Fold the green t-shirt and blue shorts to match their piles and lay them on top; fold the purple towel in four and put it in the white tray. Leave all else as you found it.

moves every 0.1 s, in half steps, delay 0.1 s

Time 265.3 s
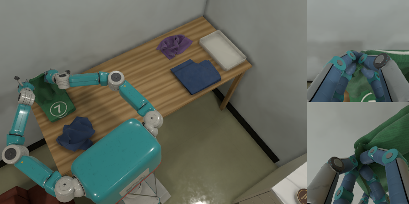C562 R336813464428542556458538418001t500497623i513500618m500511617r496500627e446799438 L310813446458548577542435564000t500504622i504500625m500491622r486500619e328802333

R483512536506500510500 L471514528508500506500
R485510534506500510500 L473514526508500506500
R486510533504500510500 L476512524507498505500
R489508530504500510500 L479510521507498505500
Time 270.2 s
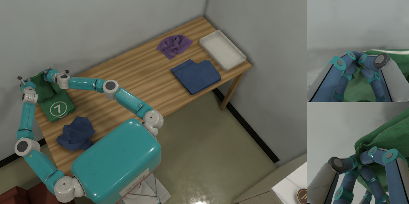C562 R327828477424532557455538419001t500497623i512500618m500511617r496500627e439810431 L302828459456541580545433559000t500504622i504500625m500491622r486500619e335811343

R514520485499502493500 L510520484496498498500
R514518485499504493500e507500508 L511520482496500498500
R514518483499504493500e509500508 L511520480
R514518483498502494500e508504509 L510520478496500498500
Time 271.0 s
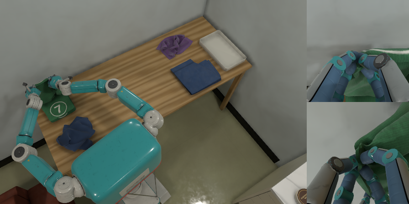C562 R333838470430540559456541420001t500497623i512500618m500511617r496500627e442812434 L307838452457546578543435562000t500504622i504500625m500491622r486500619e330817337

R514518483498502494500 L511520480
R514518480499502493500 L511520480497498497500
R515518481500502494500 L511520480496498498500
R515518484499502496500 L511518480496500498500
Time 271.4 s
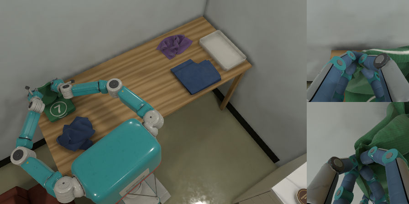C562 R335843466433544559457542420001t500497623i512500618m500511617r496500627e443814436 L310843448458548577542435564000t500504622i504500625m500491622r486500619e329819334

R515518484499502496500 L511520480
R514518483 L510520481
R514518483500502497500 L510520481497500500500
R514518483499502496500 L513520481
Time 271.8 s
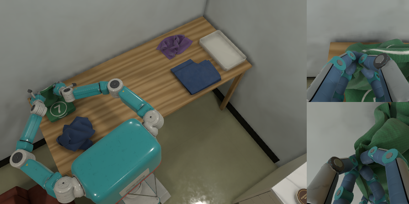C562 R338848462435546560457543420001t500497623i512500618m500511617r496500627e444816437 L313848444459550576542436565000t500504622i504500625m500491622r486500619e327822331

R514520483499502496500 L513520481
R514520483 L511520480499498498500
R512518484500500497500 L510520481
R514516485500502497500 L510518481497500500500
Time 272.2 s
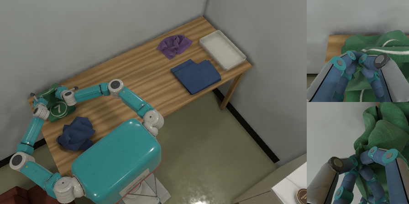C562 R341853458437548560458544421001t500497623i513500618m500511617r496500627e445818437 L316853440459552575541437566000t500504622i504500625m500491622r486500619e326825328

R512516484500502497500 L510516484497500500500
R511514485500500497500 L508514485
R509512489500500497500 L507514486499500498500
R508508491500502497500 L505512488
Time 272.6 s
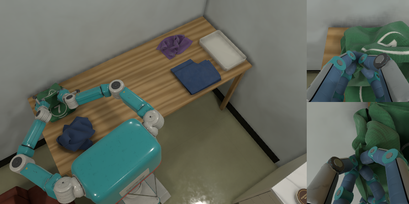C562 R343857455438550561458545421001t500497623i513500618m500511617r496500627e446820437 L318857437459553575541437567000t500504622i504500625m500491622r486500619e326827326

R508508491 L506508489
R506506492499500498500 L505506490
R506504495 L503504492497500500500
R505500496 L502502493
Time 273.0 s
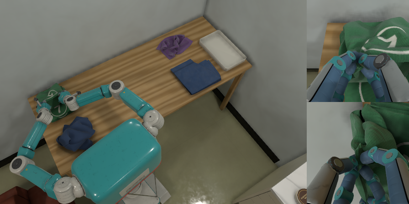C562 R345859454439551561458545421001t500497623i513500618m500511617r496500627e446821437 L319859436460553574540437567000t500504622i504500625m500491622r486500619e325829324

hold
hold
R502498499 L497498497
hold
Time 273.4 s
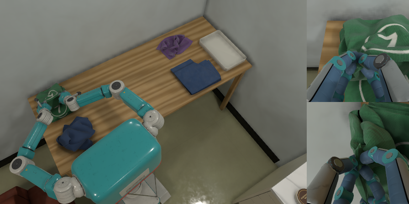C562 R345860453439551561458545421001t500497623i513500618m500511617r496500627e446821437 L320860435460554574540438567000t500504622i504500625m500491622r486500619e325829324

hold
R503496500
hold
R503498500502502499500 L500498497
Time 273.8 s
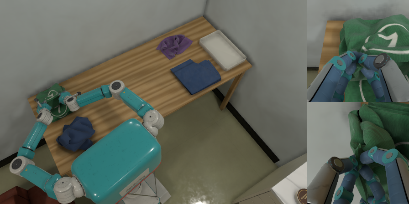C562 R345860453439551561459545421001t500497623i513500618m500511617r496500627e446821437 L319860435460554574540438567000t500504622i504500625m500491622r486500619e325829324

R505498496 L503498495
R505498493 L503500492
R508500493499500498500 L504500489
R508502491 L505502488
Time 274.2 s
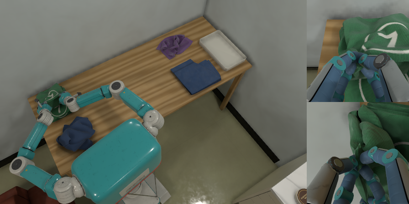C562 R346860452440551561458546421001t500497623i513500618m500511617r496500627e446822437 L320861434460554574540438567000t500504622i504500625m500491622r486500619e325829324

R511504488500500497500 L507504486499500498500
R511506485499502496500 L508506485e495496491
R512506487499502496500 L510508484497498500500e496498493
R512506484e501498502 L511508482497500500500
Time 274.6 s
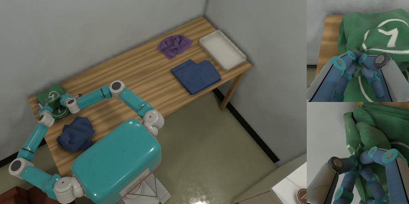C562 R348862450442553561459546421001t500497623i513500618m500511617r496500627e447822437 L322862432461555574540438568000t500504622i504500625m500491622r486500619e324829322

R512508484500502497500 L511508482497500497500
R512508484499502496500 L508508482
R512510484499500496500 L508510482497500500500
R512510487499502496500 L510510484497500500500
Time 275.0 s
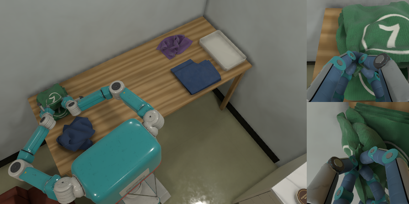C562 R350865446444555562460547421001t500497623i513500618m500511617r496500627e446822437 L324865428461557573539438569000t500504622i504500625m500491622r486500619e324830320

R512508487 L510510484
R511508485500502497500 L510512484499500498500
R511510488500502494500 L508512485496500498500
R509512486 L508512485
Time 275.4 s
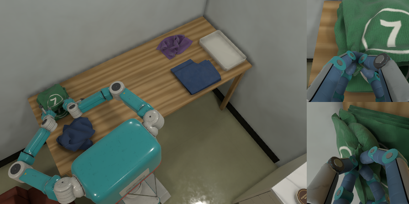C562 R352868444446557562460547422001t500497623i513500618m500511617r496500627e446823437 L327868425462558572538439569000t500504622i504500625m500491622r486500619e323832318

R509512486499500496500 L508512485
R511512485 L508514485499500498500
R509512486500502497500 L507514486496500498500
R509514486499502496500 L507514486
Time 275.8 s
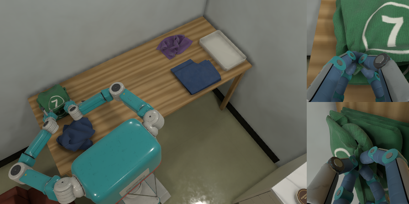C562 R354871441448559562461548422001t500497623i513500618m500511617r496500627e446825436 L328871423463560571538440570000t500504622i504500625m500491622r486500619e323833316

R509514489 L507514486
R509512489500500497500 L508514488499500498500
R508510491500500497500 L506512489
R506508492 L503508492497498500500
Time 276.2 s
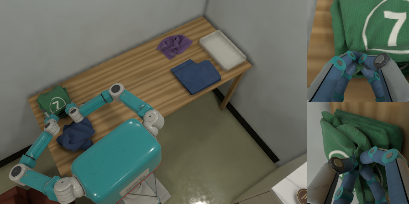C562 R356874439450560562461549422001t500497623i513500618m500511617r496500627e446827435 L330874421463561570538441571000t500504622i504500625m500491622r486500619e324835315

R505506493499502498500 L502506493
R505504496 L502504493
R503502497499500498500 L502504493
L499502496499500498500
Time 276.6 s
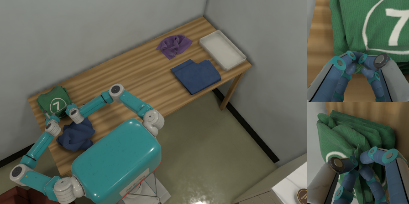C562 R356876438451561562461549422001t500497623i513500618m500511617r496500627e446828435 L331876419463561570537441572000t500504622i504500625m500491622r486500619e324836315

R502498499 L500500497
hold
hold
hold
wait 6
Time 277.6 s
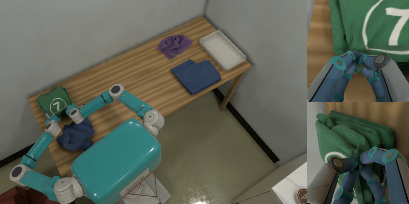C562 R357877438451561562462549421001t500497623i513500618m500511617r496500627e446828435 L331876419463562570537441572000t500504622i504500625m500491622r486500619e324836315

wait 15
R502498499 L499500496
R503500497 L500502494
R506502495500500497500 L502504493
R506504492 L503506492497500500500
R506506492 L505508490
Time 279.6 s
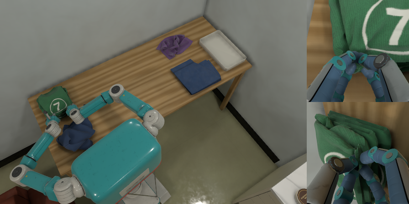C562 R357877437452562562462549421001t500497623i513500618m500511617r496500627e446828435 L331877419463562570537441572000t500504622i504500625m500491622r486500619e324837314

R505506493499502498500 L504510489
R505506493 L504510489
R506506492 L504510489496500498500
R505504493499500498500 L505510490
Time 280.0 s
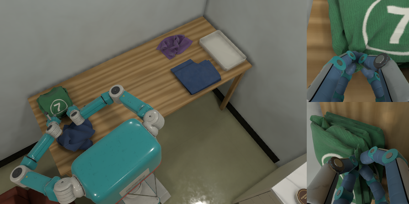C562 R358879436453562562462549422001t500497623i513500618m500511617r496500627e446829434 L332878418464562569537441572000t500504622i505500625m500491622r486500619e324837314

R505502496 L503510492
hold
R502500499
hold
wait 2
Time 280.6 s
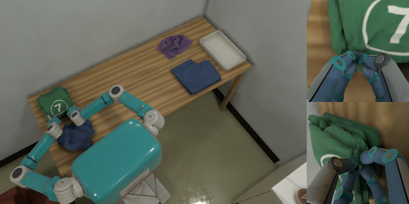C562 R359880435453563562462549421001t500497623i513500618m500511617r496500627e446830434 L333879417464563569537442572000t500504622i505500625m500491622r486500619e324838313

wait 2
Rt500529473i469500475m500473479r548500450 Lt500473476i462500455m500537463r532500475
R502498499t500511488i484500490m500487493r530500474 Lt500490490i480500479m500520484r518500490
Rt500486499i505500502m500507504r505500490 L500506494t500513500i509500496m500494499r497500502
R503496497t500482500i513500505m500514506r479500496 L500504494t500521502i521500499m500484502r489500504
R503496497499500498500t500477501i514500505m500516506r475500495 L500500494t500523503i523500500m500481503r489500504
R503494497t500484501i511500503m500513504r472500497 L502496496499500498500t500517501m500482502r490500502
